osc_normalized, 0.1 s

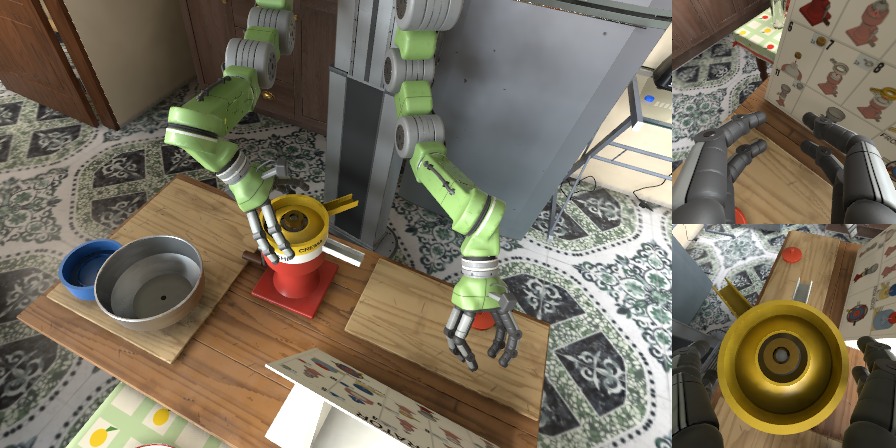R 525 191 222, -30 53 -79, 88 48 -1, 126, tips 19 -87 139, 18 87 138, -18 87 138, -18 -87 138. L 517 615 150, 51 49 -71, 69 -72 0, 40, tips 18 28 147, 18 -28 147, -18 -28 146, -18 28 146. Base. Camera 902 520 807, -56 -33 -76, -57 82 5

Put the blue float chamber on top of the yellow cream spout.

[0.006, -0.015, 0.035, 0.000, 0.000, 0.000, -1.00, 0.000, 0.000, 0.000, 0.000, 0.000, 0.000, 0.000, 0.000, 0.000, 0.000, 0.000, 0.000, 0.000, 0.000, 0.000, 0.000, 0.000, 0.000, 0.37, 0.000, 0.000, 0.000, 0.000, 0.000, 0.000, 0.000, 0.000, 0.000, 0.000, 0.000, 0.000, 0.000, 0.000, 0.000]
